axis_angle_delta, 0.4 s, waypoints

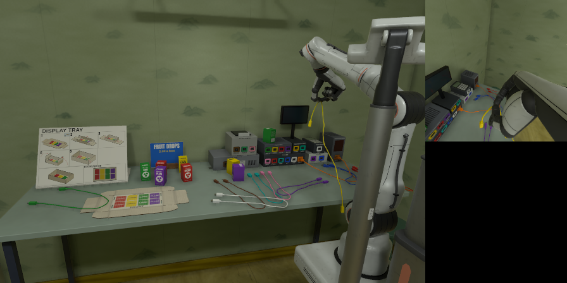R 535 -90 1239, 41 -1 -91, 1 -100 1, 0, tips 25 56 155, 26 74 157, 10 64 89, -14 61 79, -31 59 72. Base. Camera -563 670 1391, 94 -21 -27, -21 -98 1

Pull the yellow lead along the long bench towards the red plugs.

position: 2.2 6.9 6.5; rotation: 0.13 -0.85 0.51 6.5; thumb: 0.0 1.1 -0.6; index: 0.2 -1.1 -0.7; middle: 0.0 0.0 0.0; ring: 0.0 0.0 0.0; little: 0.1 0.0 0.0
base: 0.0 0.0 0.0
